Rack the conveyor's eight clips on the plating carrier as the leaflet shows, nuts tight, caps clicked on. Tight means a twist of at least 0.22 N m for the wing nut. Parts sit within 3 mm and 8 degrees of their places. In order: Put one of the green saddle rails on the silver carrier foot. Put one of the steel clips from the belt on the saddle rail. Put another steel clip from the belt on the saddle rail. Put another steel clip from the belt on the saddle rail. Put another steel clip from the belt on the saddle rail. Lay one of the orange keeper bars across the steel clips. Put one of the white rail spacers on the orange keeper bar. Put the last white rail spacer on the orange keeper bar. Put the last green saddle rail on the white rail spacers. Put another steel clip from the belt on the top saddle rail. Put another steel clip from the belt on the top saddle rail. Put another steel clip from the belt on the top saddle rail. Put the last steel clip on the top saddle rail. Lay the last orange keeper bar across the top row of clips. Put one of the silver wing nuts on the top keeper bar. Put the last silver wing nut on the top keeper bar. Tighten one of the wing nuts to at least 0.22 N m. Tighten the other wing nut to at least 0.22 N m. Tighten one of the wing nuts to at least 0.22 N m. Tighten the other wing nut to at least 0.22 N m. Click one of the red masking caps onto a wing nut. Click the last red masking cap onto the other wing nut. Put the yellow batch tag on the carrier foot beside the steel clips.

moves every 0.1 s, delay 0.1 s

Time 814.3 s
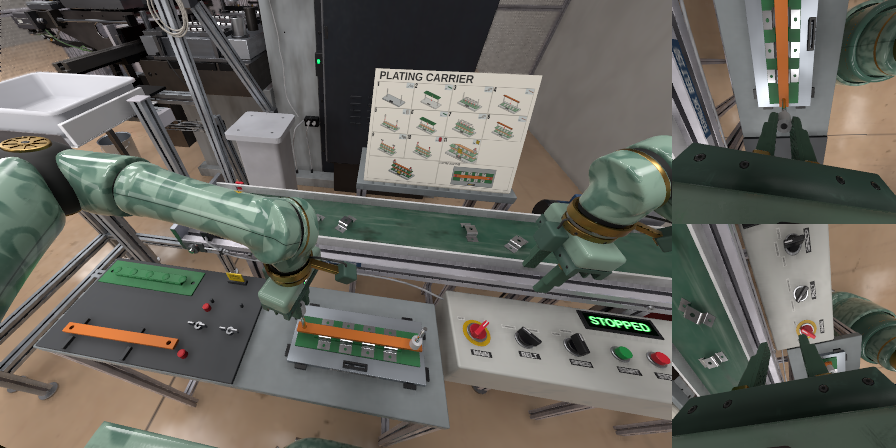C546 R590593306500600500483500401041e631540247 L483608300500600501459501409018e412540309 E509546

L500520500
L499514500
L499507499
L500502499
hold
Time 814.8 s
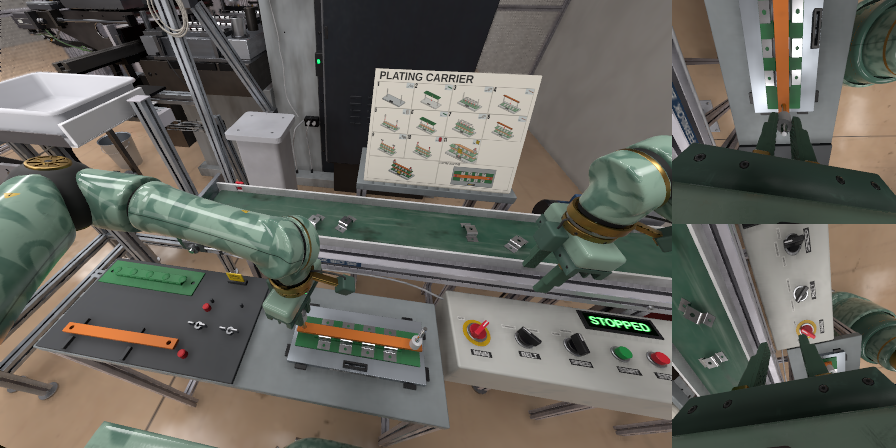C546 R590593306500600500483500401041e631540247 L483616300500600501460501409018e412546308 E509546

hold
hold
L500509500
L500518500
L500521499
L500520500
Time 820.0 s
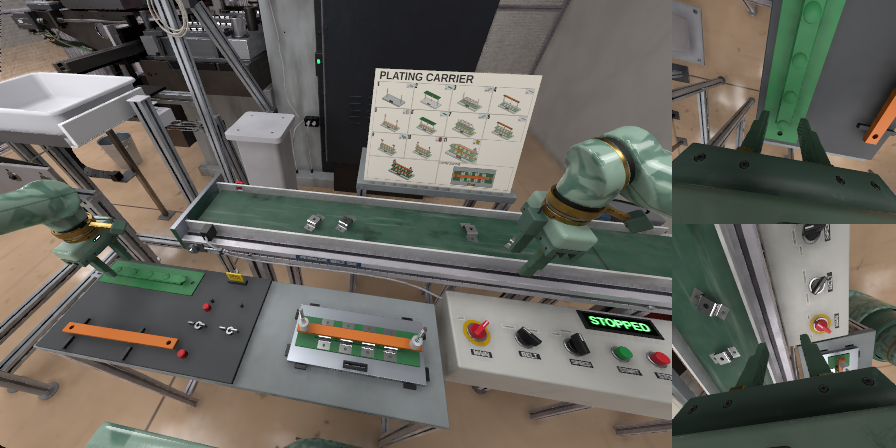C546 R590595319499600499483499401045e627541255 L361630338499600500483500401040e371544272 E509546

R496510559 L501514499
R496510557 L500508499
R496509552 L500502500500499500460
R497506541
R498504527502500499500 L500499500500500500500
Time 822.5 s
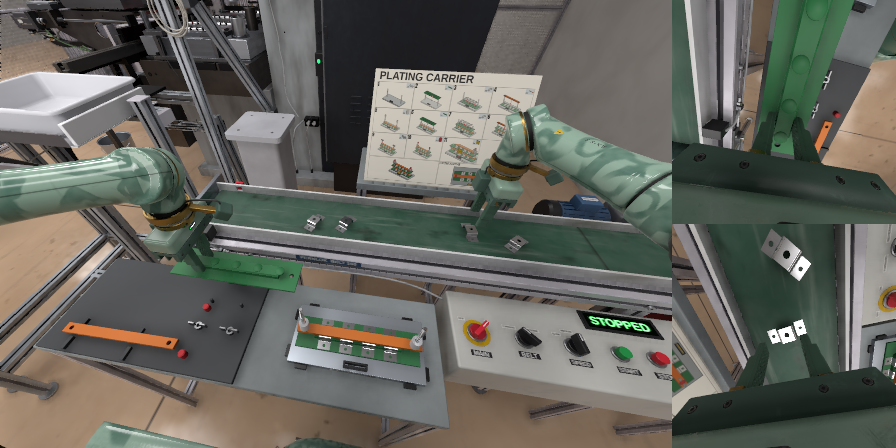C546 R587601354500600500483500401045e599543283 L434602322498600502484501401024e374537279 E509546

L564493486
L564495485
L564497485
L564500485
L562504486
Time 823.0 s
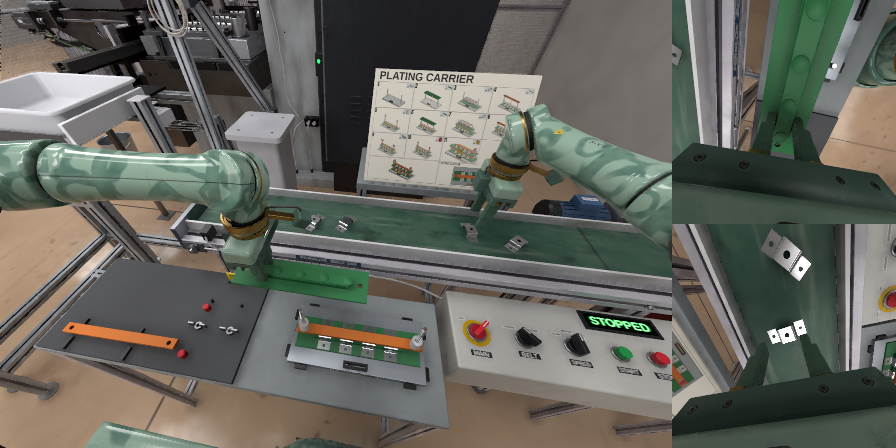C546 R587601354500600500483500401045e599543283 L468600315499600501484501401024e395535300 E509546

L558507487
L545507489
L530505492
L516502495
hold
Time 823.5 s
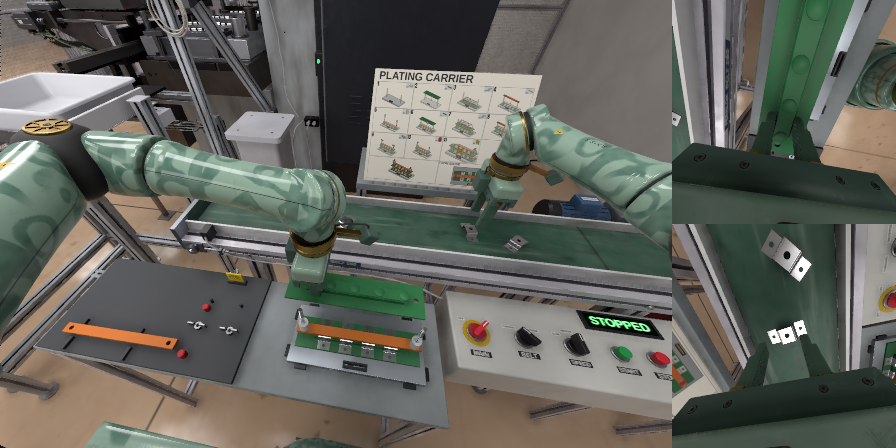C546 R587601354500600500483500401045e599543283 L492603310499600501484501401024e420536312 E509546

hold
hold
hold
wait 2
L501500488499500499500
L502501477
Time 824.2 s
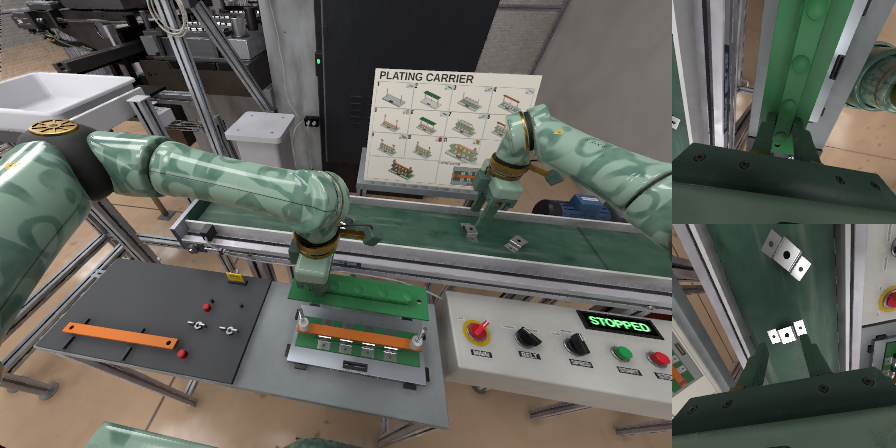C546 R587601354500600500483500401045e599543283 L493604309500600501484501401024e421536312 E509546

L502501473500500499500
L502501476
L501504485
L501506495
L500507499
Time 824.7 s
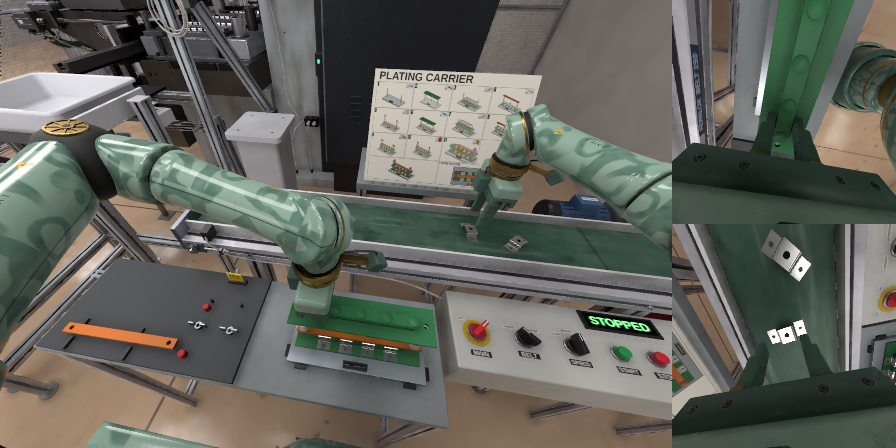C546 R587601354500600500483500401045e599543283 L494606298500600501484501401024e424537313 E509546

L500506499
L500503499
hold
hold
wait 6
L500509499
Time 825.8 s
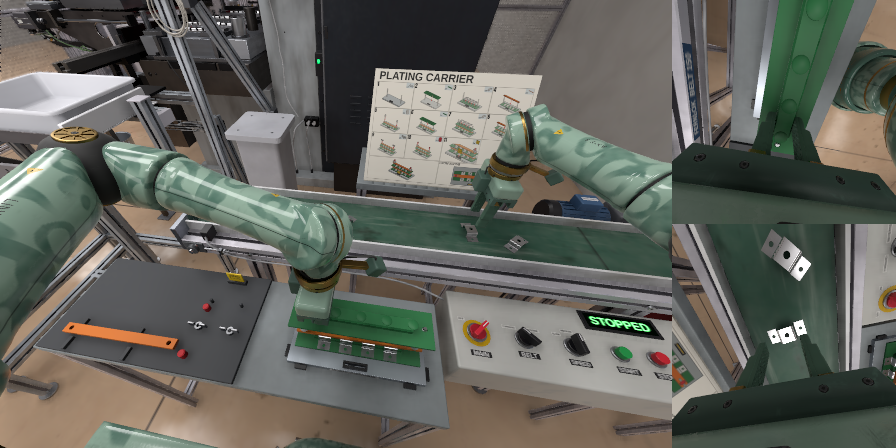C546 R587601354500600500483500401045e599543283 L494608298500600501484501401024e424539312 E509546

L500519499
L500519499
L500513499
L500507499
hold
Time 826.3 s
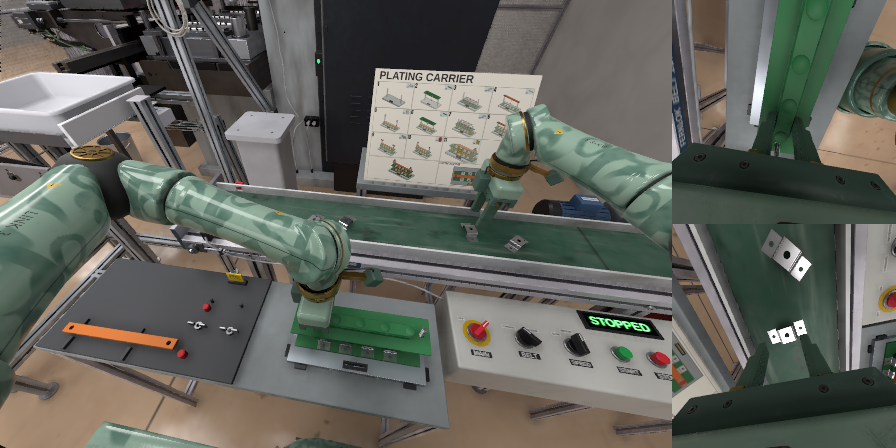C546 R587601354500600500483500401045e599543283 L494616298502600500484501401024e424544312 E509546

hold
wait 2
L500497499
L500496499
L500497500
L500498500500499500500
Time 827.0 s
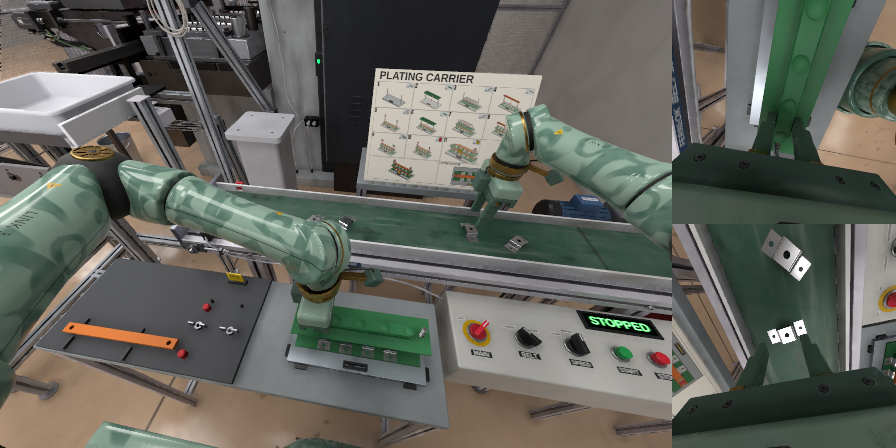C546 R587601354500600500483500401045e599543283 L494616298501600501484501401024e424544312 E509546

L500499500
hold
L500499499500501499500
hold
L500498498500501499500
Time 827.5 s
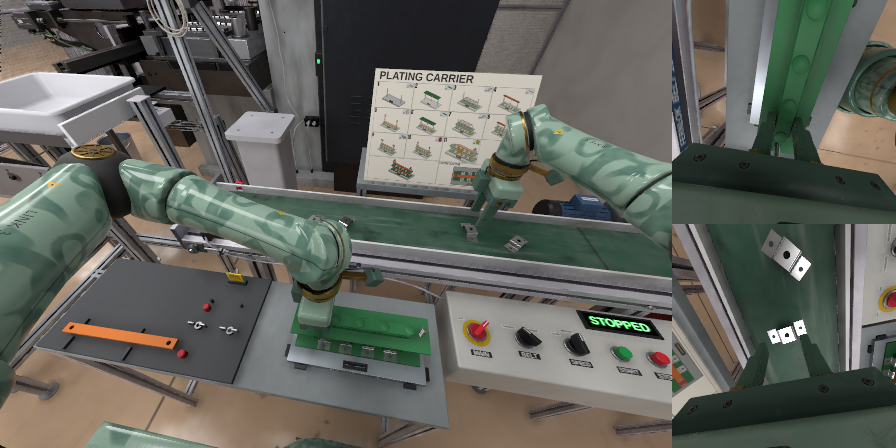C546 R587601354500600500483500401045e599543283 L494616298500600501484501401024e424544312 E509546

L500499498
L500500499
L500502499
L500501499500500500500
L500500499
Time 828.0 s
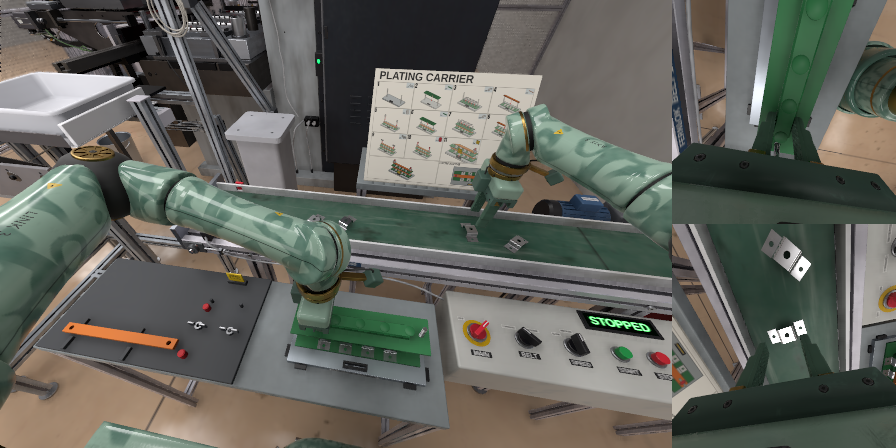C546 R587601354500600500483500401045e599543283 L494616298501600501484501401024e424545312 E509546

hold
hold
hold
R499507498500496500500 L500505499
R498515497500492500500 L500511499
R498519497500492500500 L500512499
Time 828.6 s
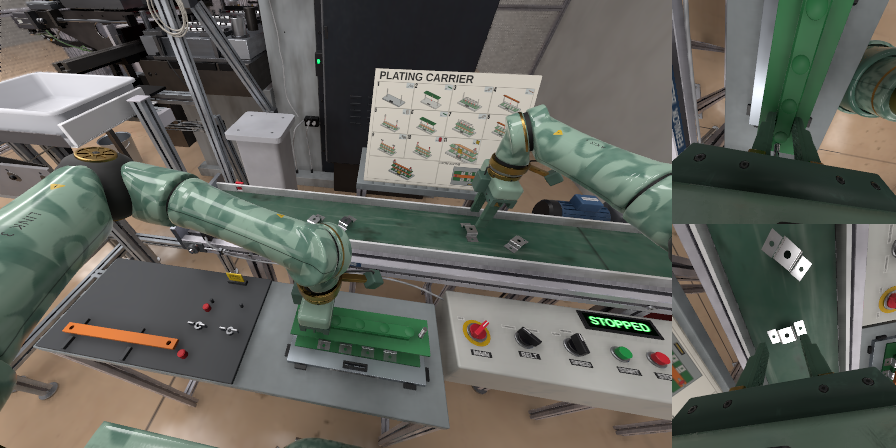C546 R587602354500600500486500401045e599544283 L494618298500600501484501401024e425545312 E509546

R498518498500494500500 L500508499
R499516499 L500503499
R500512499 L500501499500500500514
R500507499
hold
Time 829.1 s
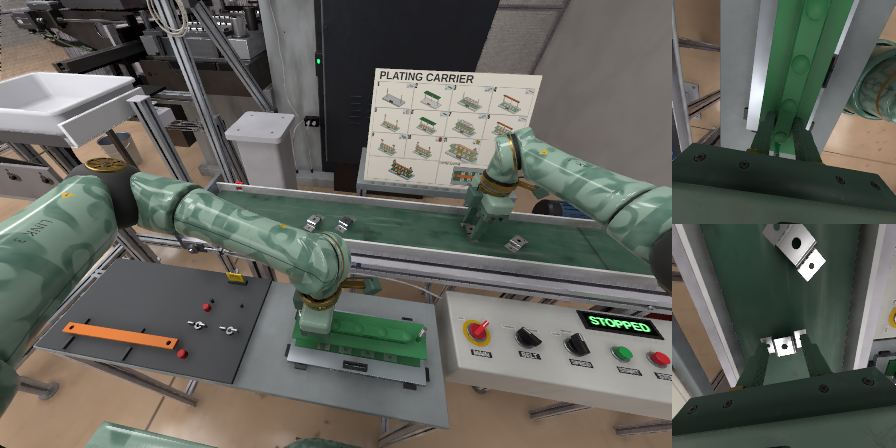C546 R587612353500600500494500400045e598548282 L494622298500600501484501401038e425548312 E509546

hold
R500499500500500500460
R500499500500500500460
R500499499500500500460
R500499499501500500490
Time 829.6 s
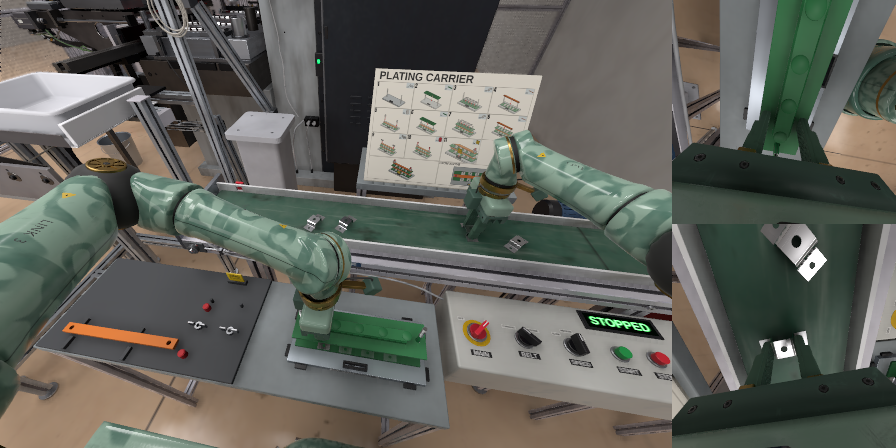C546 R587612353499600500494500400029e598549283 L494622298500600501484501401038e425549312 E509546

R500499499500500500490 L500498500500500500507
R500499500500500500490 L500489500
L500479501
L499469506500501500500
R500498499 L498464513500503500500
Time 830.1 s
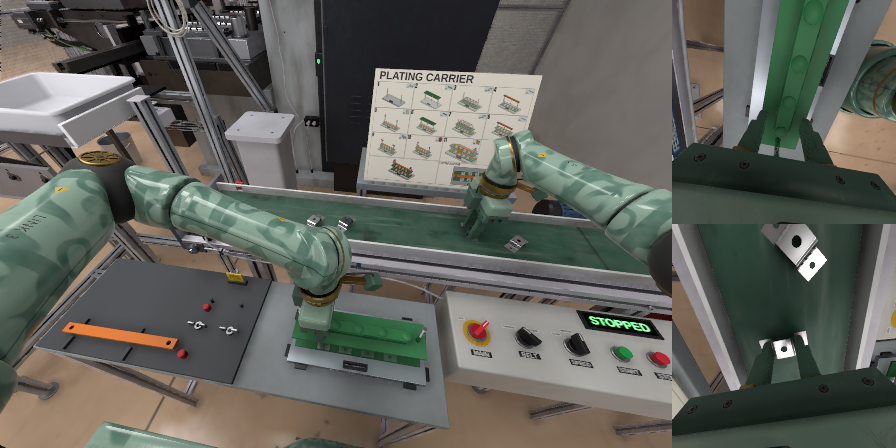C546 R587612353499600500494500400029e598549282 L494617298500600501484501401045e425545312 E509546

R500489499 L497468526500505500500
R498479498 L495475539500506500500
R491475491 L494485548500508500500
R483475481 L493493554500509500500
R473477469499501500500 L493498557500509500500
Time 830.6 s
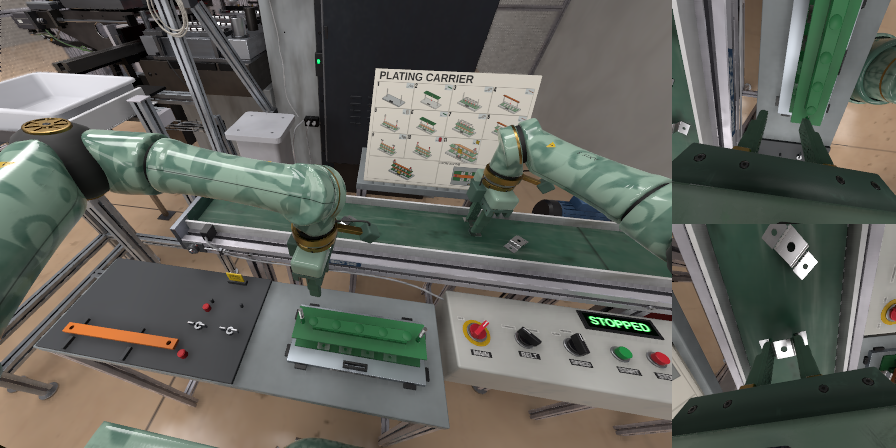C546 R585605351500600500494500400029e601545281 L492603315500600501475501403045e420536312 E509546

R463481460499503500500 L493501557501510500500
R458485454499503501500 L493502557501510500500
R456489452499502501500 L493503557501509500500
R456493451498502501500 L493501555501509500500
R456496452498502501500 L493500550502509500500
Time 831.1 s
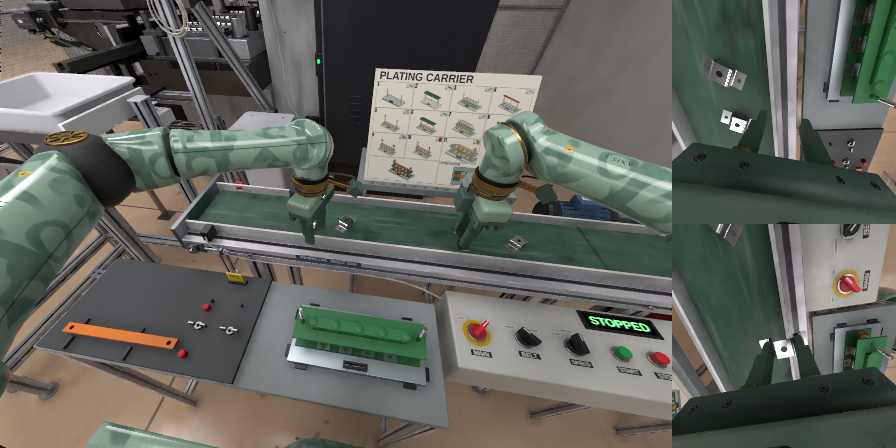C546 R566596331500600501491501400029e611543274 L488603346500600499458499409045e424540312 E509546

R455499451499503501500 L495498539502506500500
R455504451499503500500 L497498525501504500500
R456510452499502500500 L499499512
R458516454499502501500 L500500504
R463526460499502501500
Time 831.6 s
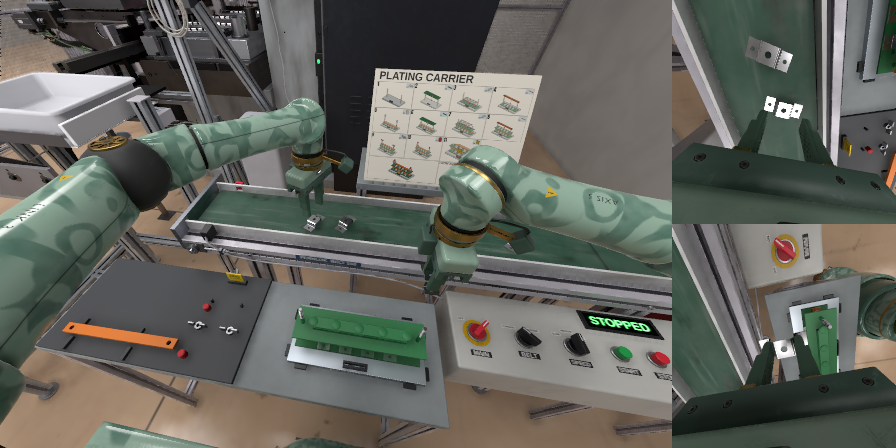C546 R543597306501600501486501401029e607548276 L485602363500600499449499414045e433542314 E509546

R471534467
R482532479 L500500500501500500500
R490525489500501500500
R496513496
hold
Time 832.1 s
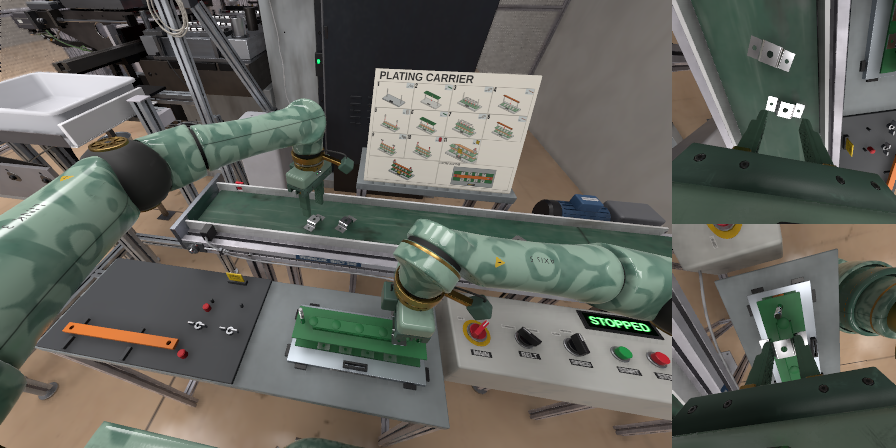C546 R530612292501600500484500401029e600560278 L485602364500600500449500414045e433542314 E509546

R500500499 L500499499
hold
hold
R500499500
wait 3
R500507499 L500507499500502500500
R501515499 L500516498500503500500
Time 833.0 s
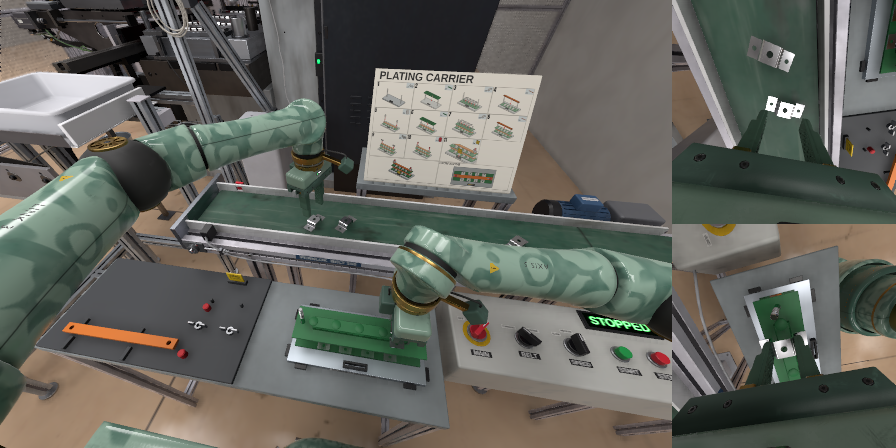C546 R530613292501600500483500401029e599561278 L485602364500600500449500414045e433542314 E509546

R501517499 L500519498500503500500
R500513500 L500518499
R500507500 L500515499
R500502499500500501512 L500513499
R500500499 L500507500
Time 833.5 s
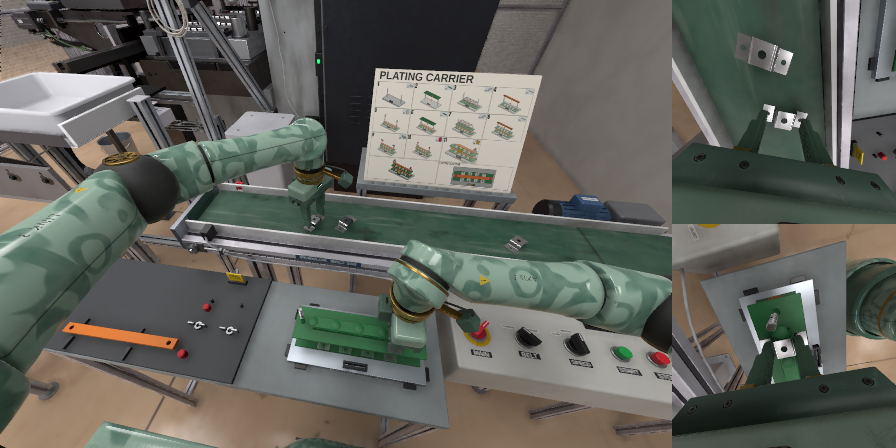C546 R530620292501600500483500401029e599564276 L485611363500600500445500416045e434548313 E509546

hold
hold
L499499499500501500460
L499500499500501500460
L500500499500500500467
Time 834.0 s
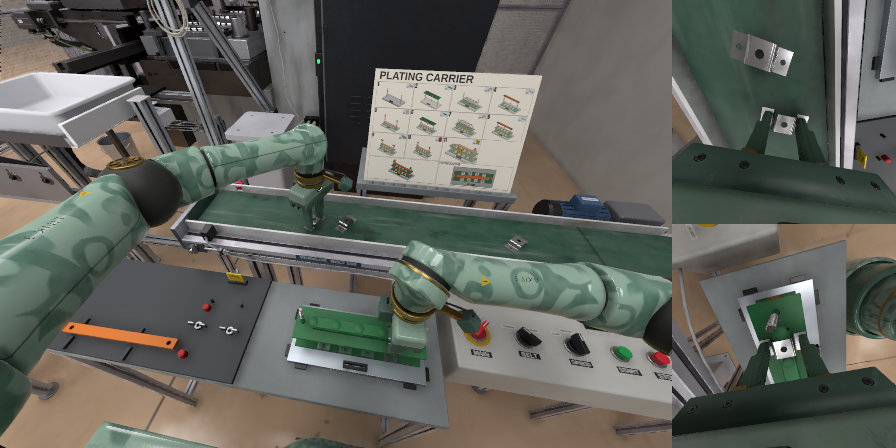C546 R530620291500600500483500401041e600565276 L485613363500600500445500417030e434549313 E509546

hold
R500498500500500500504
R500488500
R501475501
R506463504500501500500
R513456507500503499500 L500498500
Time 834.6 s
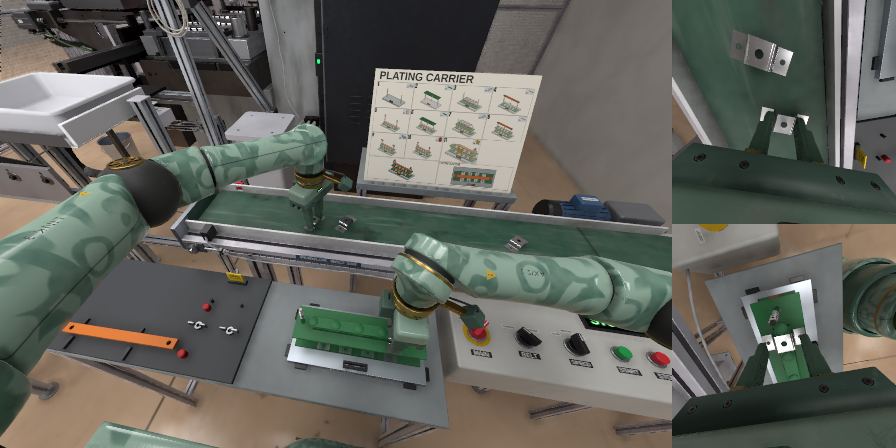C546 R530615292500600500483500401045e600562277 L485613363500600500445500417029e434549313 E509546

R524460514500507499500 L500489500
R535469521500510500500 L500478499
R545481527500512500500 L501471494500499500500
R550491531500513500500 L502470487500498500500
R552498533500514500500 L504475472500495500500
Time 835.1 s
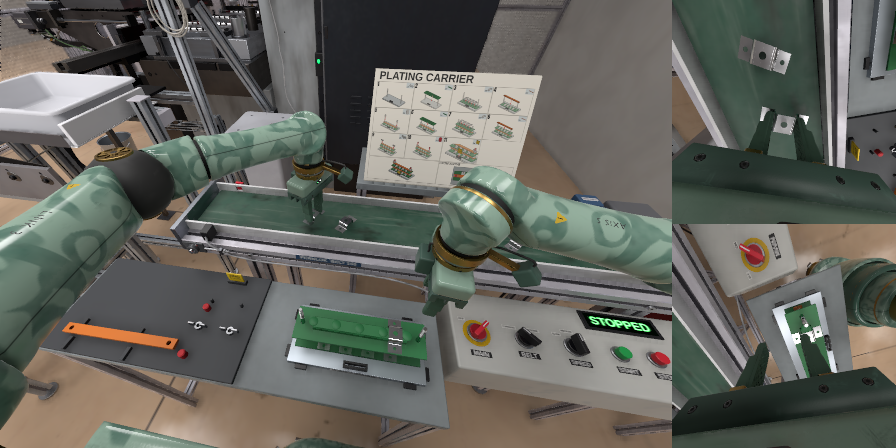C546 R545597301500600500470500405045e611550273 L485606362500600501445501416029e432545313 E509546

R552502533500514499500 L506482456499491500500
R553505533500515499500 L507488443499489501500
R552507533500515499500 L507494437499489501500e484484497
R553508533501514499500 L508499435498488500500
R553507533501514499500 L508504435498488500500
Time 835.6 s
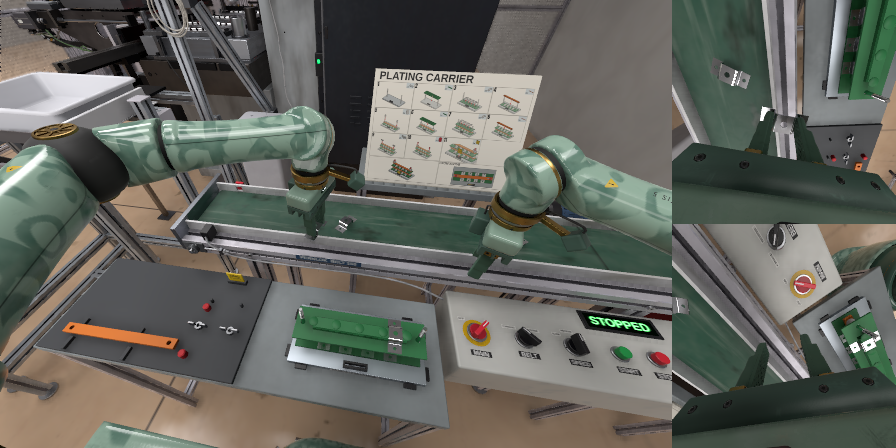C546 R573598318499600499446499416045e619548264 L489597339500600502459502409029e421537312 E509546

R552506533501515499500 L508510436498488500500
R552505533501515499500 L508515439499489500500
R551503532501514499500 L508523445499490500500
R547502530501512499500 L506530454499492500500
R536501524501510499500 L504530470499495500500
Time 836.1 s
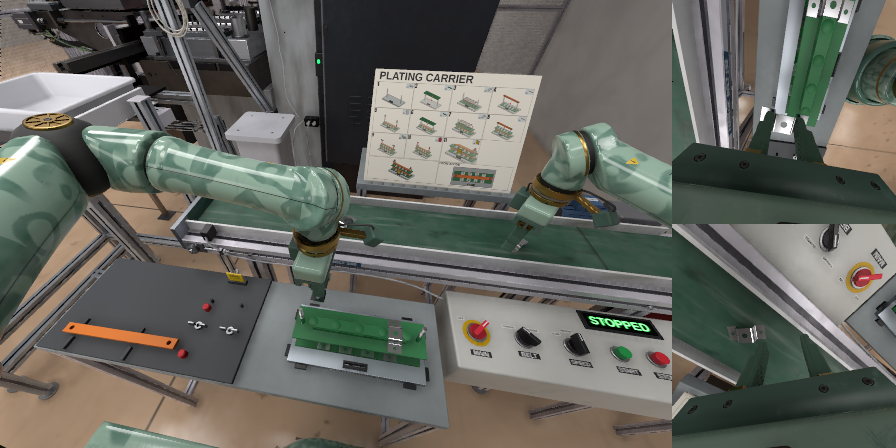C546 R601601336499600500425499433045e618547266 L493604307500600501479502402029e422535312 E509546

R524500516501507499500 L502524484499497500500
R512499508 L501513493
hold
R500500500500500499500
hold
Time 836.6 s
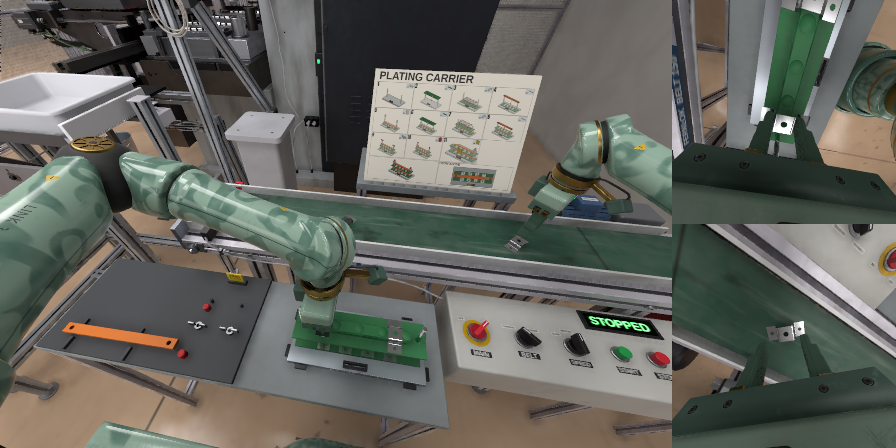C546 R612601343499600500419499442045e614546271 L495614298500600500484500401029e426542313 E509546

hold
hold
hold
R499508499500502500500 L499508500
R498516499500504500500 L499515500
R498519499500504500500 L499517500
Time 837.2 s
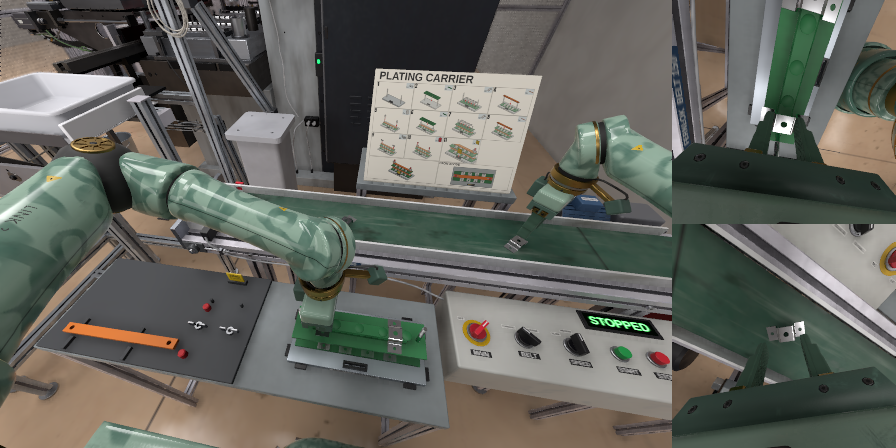C546 R612602343499600500418500443045e613546271 L495615298500600500484500401029e426543313 E509546

R498518499500503500500 L499513499
R499516499 L499507499
R499513499 L500502500501500499512
R500507500
L500500499500500500500
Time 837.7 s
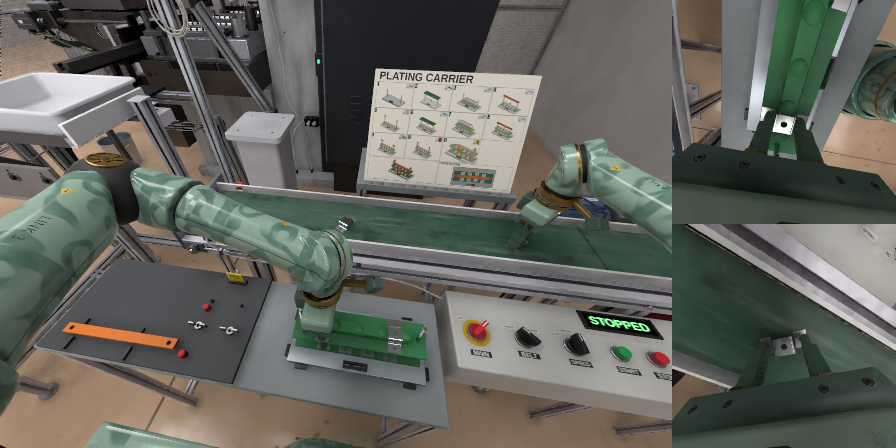C546 R612612343500600500416499446045e612551271 L494621298501600501484501401034e426547312 E509546

hold
R500499499500500500460
R500499499500500500460
R500499500500500500460
R500500500500500500490
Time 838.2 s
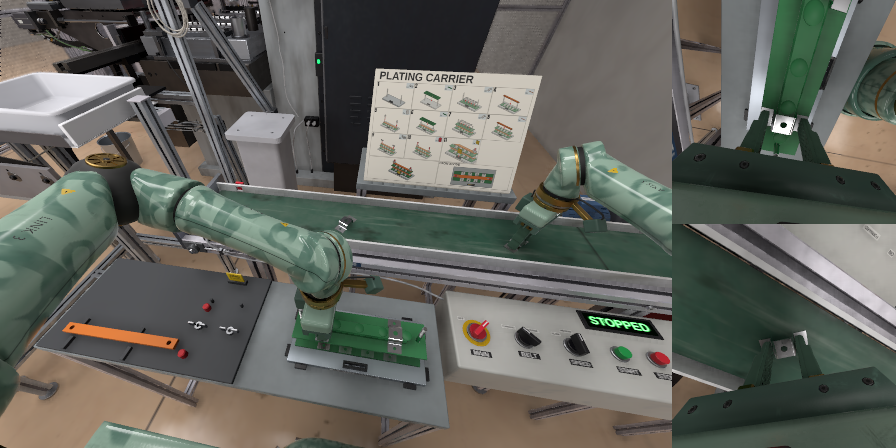C546 R612612343499600500416499446029e612552271 L494621298501600501484501401041e426547312 E509546

R499499499501500500490 L500498500500500500504
R499499499501500500490 L500489501
R500500499500500500500 L501478504500501500500
R500500500 L503472516500504500500
R500498500 L506471530500507500500
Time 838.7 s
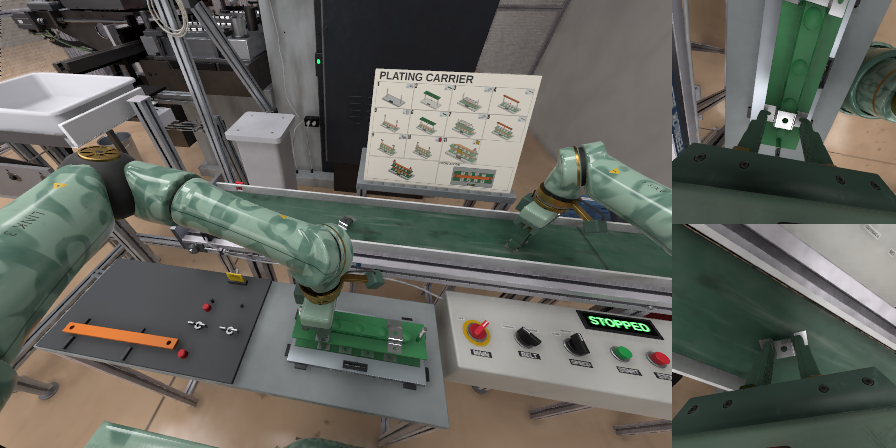C546 R612612343499600500416500446029e612552271 L495616299501600501483501401045e425544312 E509546

R500490500 L508473543500510500500
R499480499 L511476553500513500500
R493473495500498500500 L512481558500514500500
R484471491500496500500 L512486560501514500500
R471474484500493500500 L511490561501514500500
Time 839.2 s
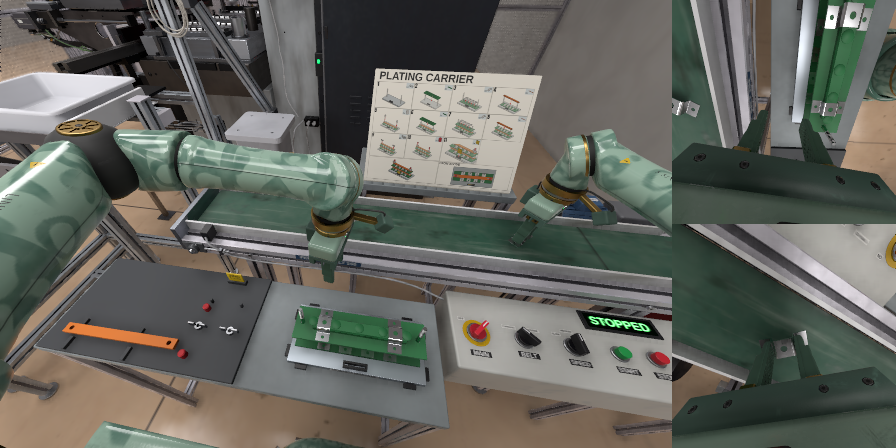C546 R610605342500600501416500445029e614548270 L499603323500600500464500407045e428537313 E509546

R459479478499489500500 L511494561501514500500
R451485474499487500500 L512499560501514500500
R447490472499487501500 L512503557502513500500
R446495470499487501500 L509506544502510500500
R446497470499486501500 L505506529502506500500
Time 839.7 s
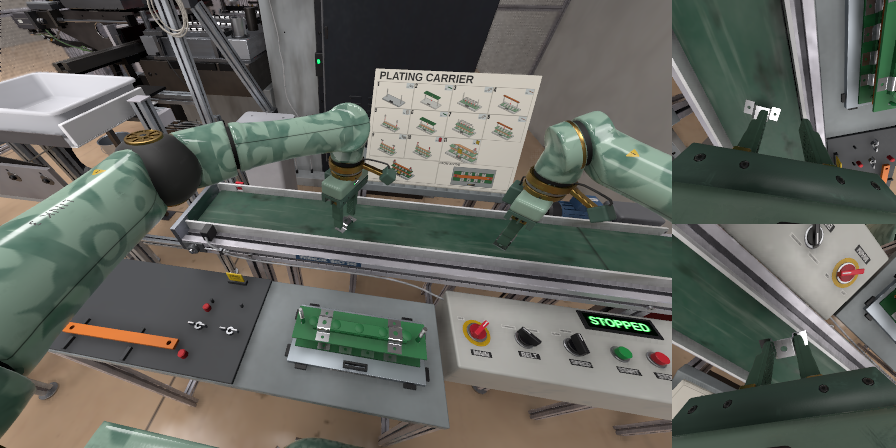C546 R589595331501600501428501431029e619545266 L505601355500600499442499419045e446541314 E509546

R446499470499486501500 L502504514502503499500
R445501470499486501500
R444504470499486500500
R445507471499486500500
R446509471500486501500
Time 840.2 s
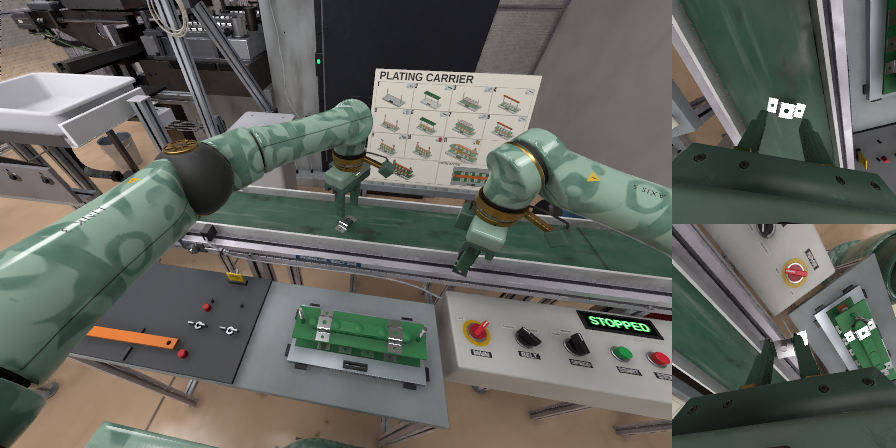C546 R560596316501600500448501415029e615547270 L507602363500600500437500423045e454543312 E509546

R446512471500486501500
R447515471500486501500
R449518472499487501500
R453522474500488500500
R459525477500489500500
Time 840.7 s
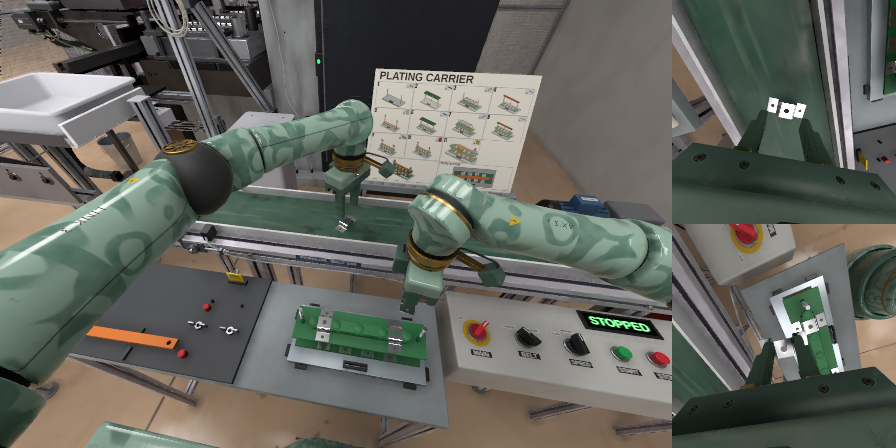C546 R532603301500600500471500404029e600554280 L507602363500600501437500423045e454543312 E509546

R469521483500492501500
R481515489500495501500
R491508495
hold
R500500500
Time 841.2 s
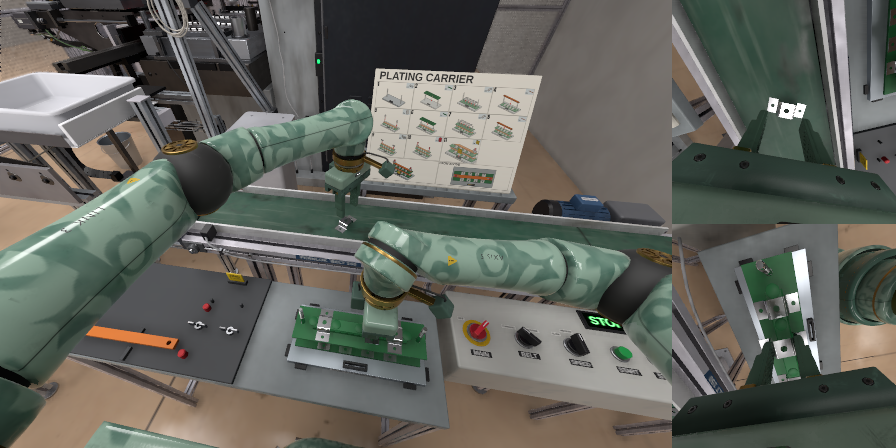C546 R518613294500600500484500401029e589562283 L507602363500600501437501423045e454543312 E509546

hold
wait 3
R500507499 L499507499
R501515498 L499515498
R501517498 L499519497500499501500
R500514499 L499518497
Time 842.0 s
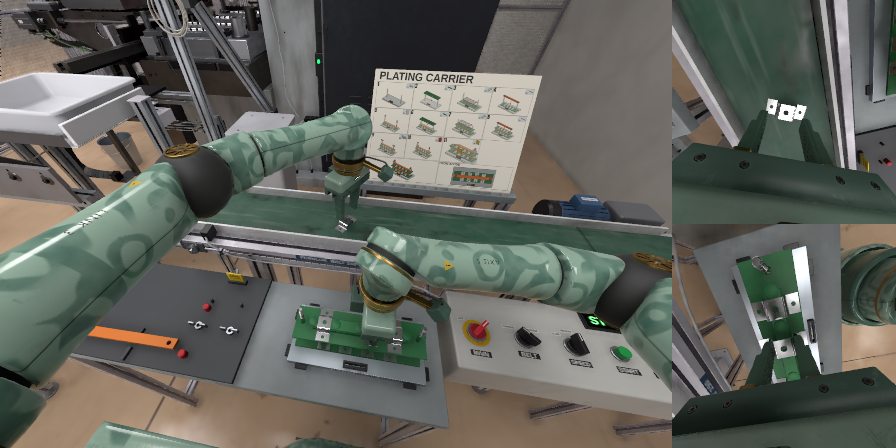C546 R518617293500600500484500401029e589564283 L506605363500600501437501423045e454545312 E509546

R500507499 L499516498
R500502499500500500512 L499513499
R500500500 L500507500
hold
hold
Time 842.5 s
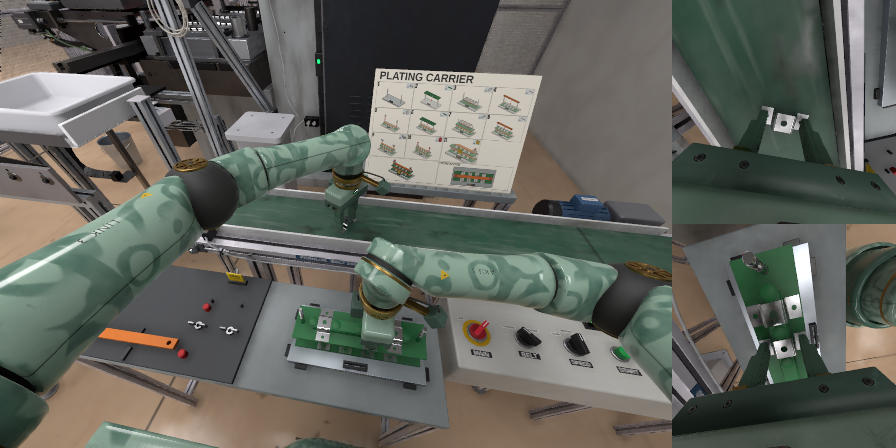C546 R518620293500600500483500401041e589566282 L506613362499600501437500422045e455549311 E509546

L500499499500500500460
L499499499500500500460
L500499500500500500470
hold
R500498500 L500499499
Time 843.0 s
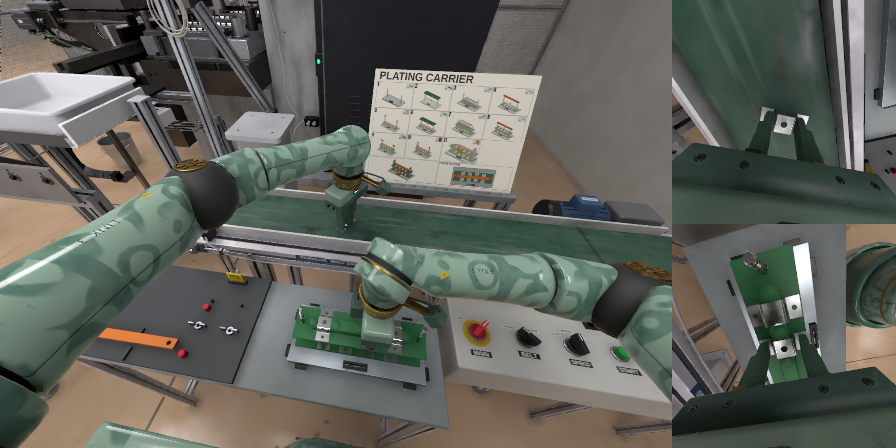C546 R518620293500600500483500401041e589566282 L506613362499600501437500422029e455549311 E509546

R501488500
R502477500500498500500
R511469501500491500500
R521466504500482500500 L500498500
R529471505500475500500 L501490500
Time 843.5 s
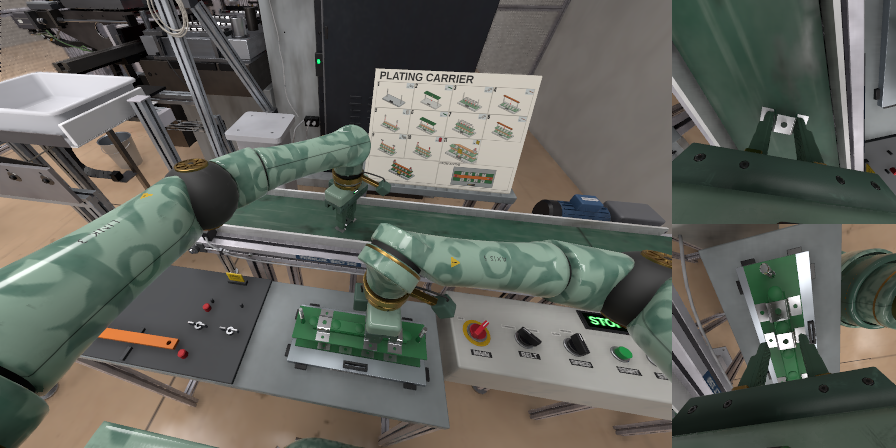C546 R520612294500600500489500401041e591560283 L506613362499600500437500422029e455549311 E509546

R534478506500471500500 L501481498
R537484507500469500500 L499475492500498500500
R537487507500469499500 L499473484500496500500
R536489507500469499500 L499477469500493500500
R537491507500468500500 L499484454499490500500
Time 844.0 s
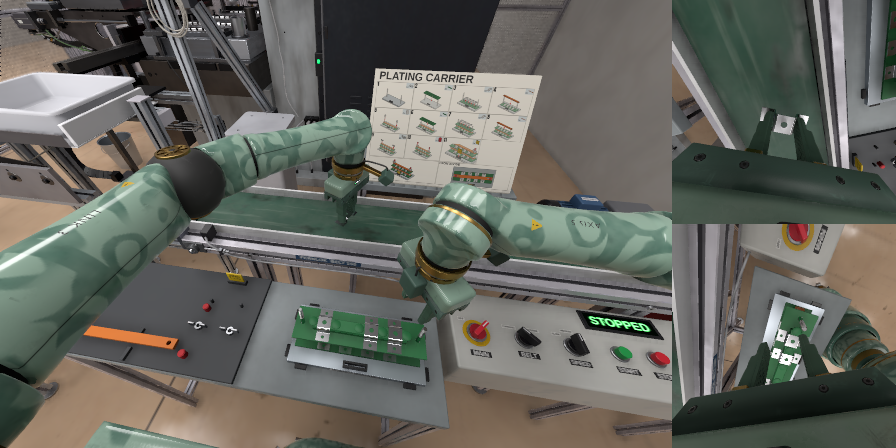C546 R538601297500600500541500409041e607546277 L506604359500600501440501420029e450544313 E509546

R537492507500469500500 L499492445499488500500e471486502
R537493507500469499500 L499499441498487500500
R536493507500469499500 L499505440498487500500
R537494507500468500500 L499509440498487500500
R537495506500468500500 L499514442499487501500
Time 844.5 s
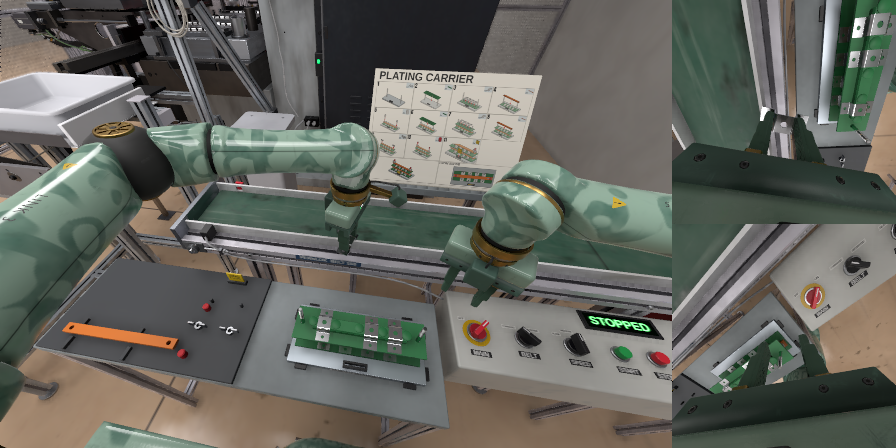C546 R558596301500600500585500447041e620537265 L506600331501600502458502409029e436538314 E509546

R537495507500469499500 L499518443499488501500
R537496507500469499500 L499521446499488500500
R536496507500469500500 L499522452499489500500
R536496507501469500500 L499519464499492500500
R534496506501470499500 L500514477499495500500
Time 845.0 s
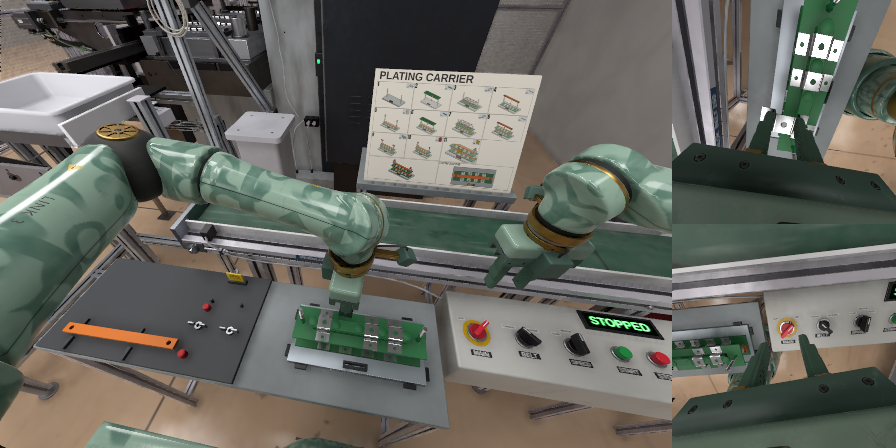C546 R578594304500600499600500503041e628532254 L506610303500600502479502402029e436539314 E509546

R526497505500477499500 L500507489
R518497504500484500500
R509498502500492500500
L500499499
R500500499
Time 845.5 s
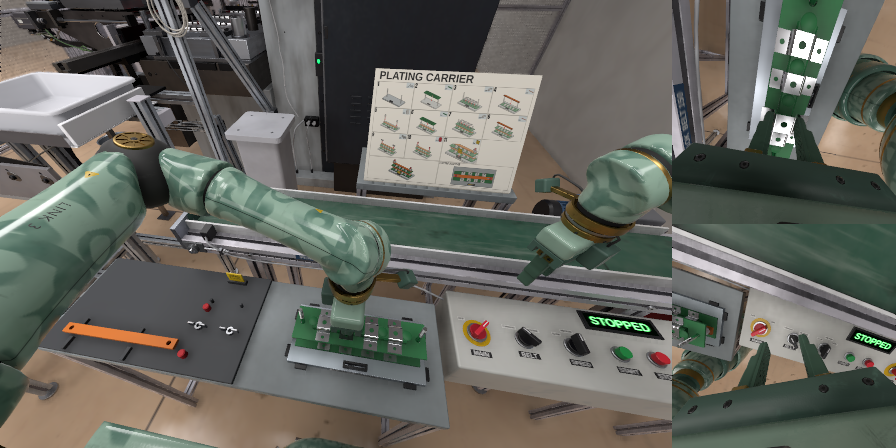C546 R590593307499600500592501539041e630530248 L506614297500600501484501401029e438541314 E509546

hold
hold
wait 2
L500508500
L499515500
L499516499
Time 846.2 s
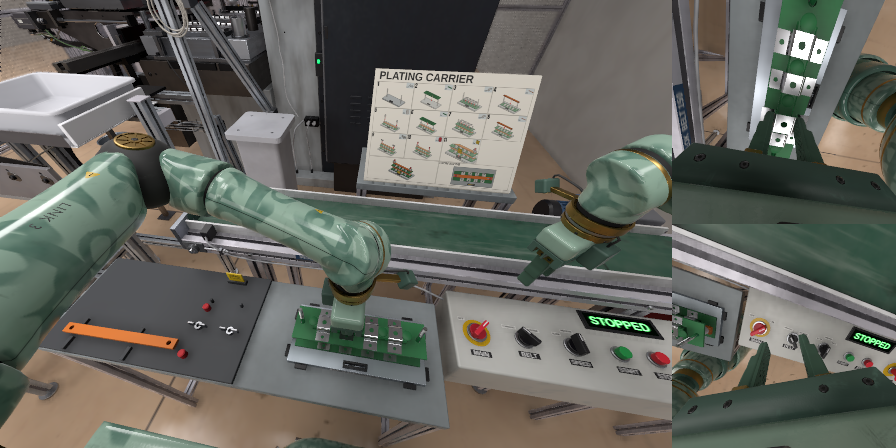C546 R590593307500600500592500539041e630530248 L506615297500600501484501401029e438542314 E509546

L499514499
L500508499
L500502500500500499512
hold
L500498500500500500495
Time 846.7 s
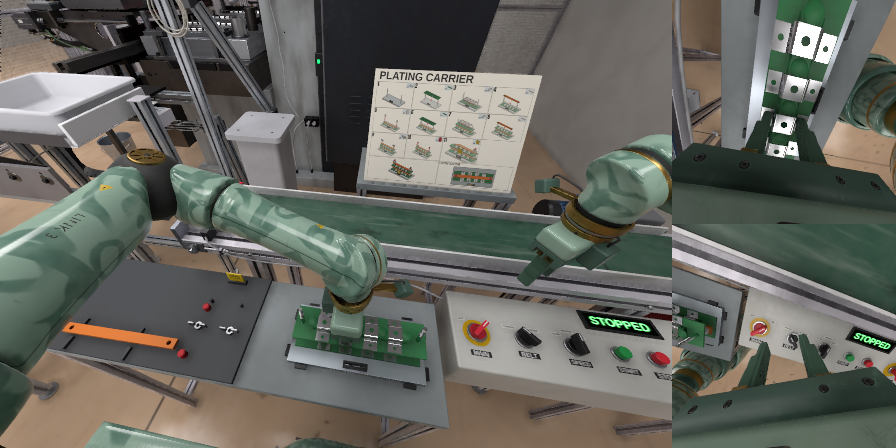C546 R590593307500600500592500539041e630530248 L506621296501600501484501401041e438546313 E509546

L499488500
L496477500
L487469501
L475468502
L460474504e457484494
